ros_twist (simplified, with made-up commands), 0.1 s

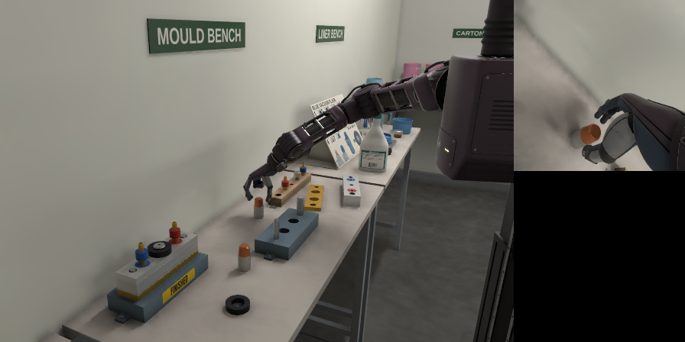R 544 -347 68, 0 0 -100, 98 -19 0, 44, tips 13 11 104, 20 68 105, 5 67 105, -8 34 55, -18 33 50. Base. Camera 365 852 559, 14 -94 -32, -99 -15 0

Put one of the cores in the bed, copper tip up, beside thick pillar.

twist: {linear: {x: 0.001, y: -0.005, z: -0.051}, angular: {x: 0.00, y: 0.00, z: 0.00}}
gripper: {position: 0.044}
thumb: {thumb_x: 0.000, thumb_y: 0.000, thumb_z: 0.000}
index: {index_x: 0.000, index_y: 0.000, index_z: 0.000}
middle: {middle_x: 0.000, middle_y: 0.000, middle_z: 0.000}
ring: {ring_x: 0.000, ring_y: 0.000, ring_z: 0.000}
little: {little_x: 0.000, little_y: 0.000, little_z: 0.000}
cmd_vel: {linear: {x: 0.000, y: 0.000}, angular: {z: 0.00}}
